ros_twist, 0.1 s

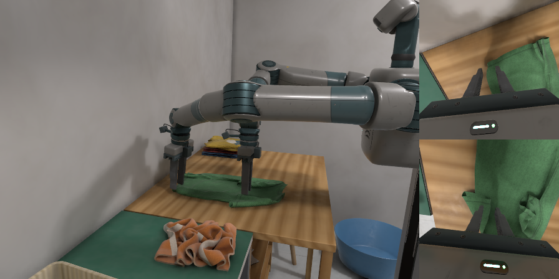R 516 88 803, -1 6 -100, -4 -100 -6, 34. L 776 117 802, 11 -7 -99, -19 -98 5, 38. Base. Camera 333 1152 1254, 28 -93 -24, -96 -30 1

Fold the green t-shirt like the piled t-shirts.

right_twist: {linear: {x: 0.000, y: 0.000, z: 0.000}, angular: {x: 0.00, y: 0.00, z: 0.00}}
right_gripper: {position: 0.034}
left_twist: {linear: {x: 0.000, y: 0.000, z: 0.000}, angular: {x: 0.00, y: 0.00, z: 0.00}}
left_gripper: {position: 0.038}
cmd_vel: {linear: {x: 0.000, y: 0.000}, angular: {z: 0.00}}
